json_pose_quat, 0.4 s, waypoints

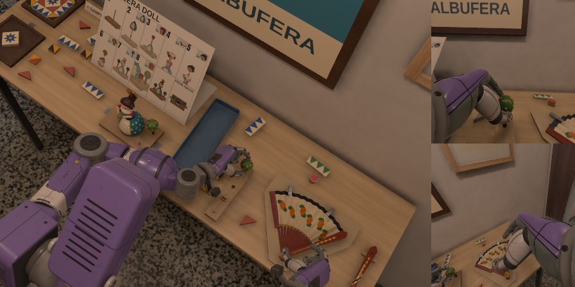R 438 -351 312, 50 50 -71, 71 -71 0, 35, tips 15 12 125, 15 81 126, 6 44 74, -10 40 66. L 647 -86 80, 50 -53 -68, -86 -30 -40, 22, tips 15 -20 124, 15 -69 125, 7 -43 65, -10 -41 58. Base. Camera 65 -292 1383, 40 22 -89, 58 -81 6
{"right": {"position": [0.438, -0.351, 0.312], "rotation": [0.147, -0.854, -0.353, -0.353], "gripper": 0.035, "thumb": [0.015, 0.012, 0.125], "index": [0.015, 0.081, 0.126], "middle": [0.006, 0.044, 0.074], "ring": [-0.010, 0.040, 0.066]}, "left": {"position": [0.647, -0.086, 0.080], "rotation": [0.045, 0.704, -0.588, 0.396], "gripper": 0.022, "thumb": [0.015, -0.020, 0.124], "index": [0.015, -0.069, 0.125], "middle": [0.007, -0.043, 0.065], "ring": [-0.010, -0.041, 0.058]}, "base": [0.000, 0.000, 0.000]}

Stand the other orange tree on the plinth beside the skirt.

{"left": {"position": [0.642, -0.073, 0.118], "rotation": [0.046, 0.704, -0.589, 0.395], "gripper": 0.007, "thumb": [0.015, -0.027, 0.123], "index": [0.015, -0.062, 0.124], "middle": [0.007, -0.044, 0.065]}}
